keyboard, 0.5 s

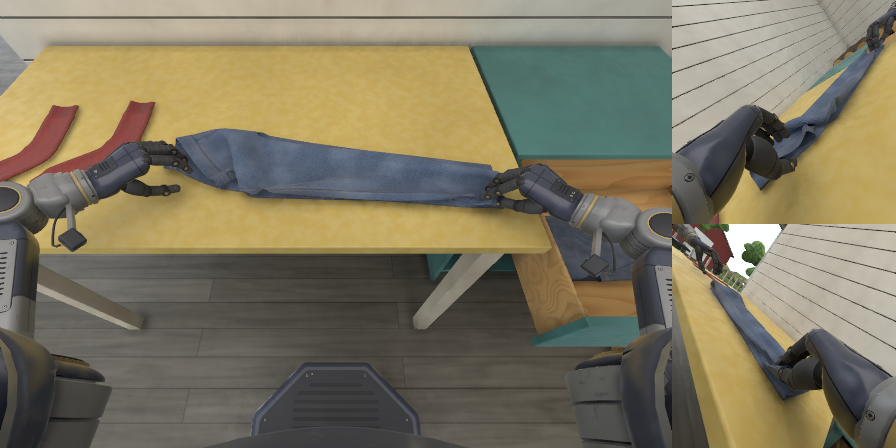R 303 484 363, -48 77 43, -57 -64 52, 0, tips 16 46 123, 22 54 127, 5 50 126, -12 47 122, -28 49 110. L -308 463 395, 48 77 43, -57 64 -51, 32, tips 15 -23 124, 21 -70 125, 4 -71 125, -13 -71 121, -27 -73 109. Base. Head 0 58. Camera 1313, 0 85 53, 100 0 0

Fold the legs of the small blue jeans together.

L> d28 f7 w2 i1 l2 x10 thumb 0 -7 -1 index 0 4 0 middle 0 4 0 ring 0 2 0 little 0 2 0
